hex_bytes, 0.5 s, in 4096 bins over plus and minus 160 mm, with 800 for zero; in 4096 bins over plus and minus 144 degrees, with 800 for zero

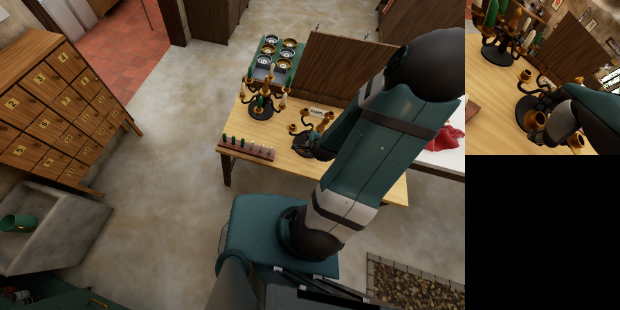R 336 729 388, 1 100 4, 42 -4 91, 39, tips 15 19 124, 24 73 126, 5 73 126. Base. Camera 886, 0 90 43, 100 0 0

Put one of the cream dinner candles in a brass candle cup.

80780D75A8177FE7F9B027FF8588008007AA80080D7B77FF800800800
